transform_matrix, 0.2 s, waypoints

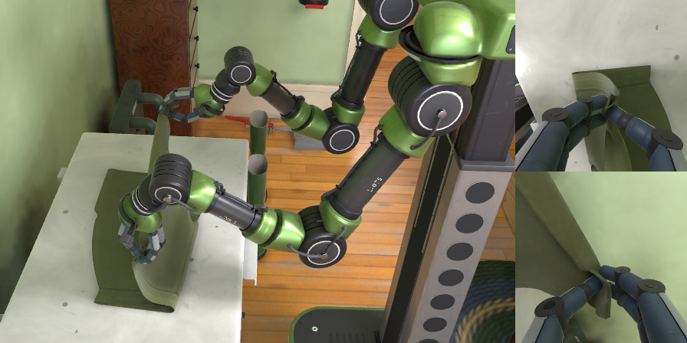R 613 -172 1088, 93 -13 -34, 32 -16 93, 0, tips 0 -5 146, 12 6 147, -12 7 148. L 612 261 998, 0 0 -100, 95 -30 0, 0, tips 0 14 143, 12 -1 146, -12 0 145. Base. Camera 407 1163 1929, -2 -79 -61, -100 0 4
right matrix: 0.170 0.324 0.931 0.613 0.980 -0.156 -0.125 -0.172 0.104 0.933 -0.344 1.088; gripper: 0.000; thumb: 0.000 -0.005 0.146; index: 0.012 0.006 0.147; middle: -0.012 0.007 0.148
left matrix: 0.299 0.954 0.005 0.612 0.954 -0.299 0.001 0.261 0.002 0.004 -1.000 0.998; gripper: 0.000; thumb: 0.000 0.014 0.143; index: 0.012 -0.001 0.146; middle: -0.012 0.000 0.145
base: 0.000 0.000 0.000

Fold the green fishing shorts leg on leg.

right matrix: 0.174 0.321 0.931 0.604 0.979 -0.156 -0.129 -0.172 0.104 0.934 -0.342 1.088; thumb: 0.000 0.020 0.131; index: 0.012 -0.014 0.137; middle: -0.012 -0.015 0.136
left matrix: 0.299 0.954 0.004 0.603 0.954 -0.299 0.003 0.262 0.004 0.003 -1.000 0.998; thumb: 0.000 -0.005 0.134; index: 0.012 0.015 0.137; middle: -0.012 0.014 0.137
base: 0.007 -0.001 0.000
